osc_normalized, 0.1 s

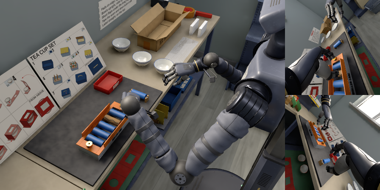R 441 -38 161, 49 18 -85, 56 68 47, 46, tips 15 16 124, 24 78 126, 6 77 125, -10 40 66, -21 39 59. L 519 225 158, 34 -7 -94, -24 96 -16, 46, tips 15 -16 124, 24 -77 126, 6 -77 125, -10 -40 66, -21 -39 60. Base. Camera 65 968 1055, 34 -65 -68, -87 -49 3

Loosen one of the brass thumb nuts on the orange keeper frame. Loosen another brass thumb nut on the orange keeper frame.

[-0.004, 0.003, -0.018, 0.025, 0.086, -0.038, 0.03, 0.000, 0.000, 0.000, 0.000, 0.000, 0.000, 0.000, 0.000, 0.000, 0.000, 0.000, 0.000, 0.000, 0.000, 0.000, 0.011, -0.019, -0.017, 0.034, -0.017, -0.034, 0.03, 0.000, 0.000, 0.000, 0.000, 0.000, 0.000, 0.000, 0.000, 0.000, 0.000, 0.000, 0.000, 0.000, 0.000, 0.000, 0.000, 0.000, 0.000]
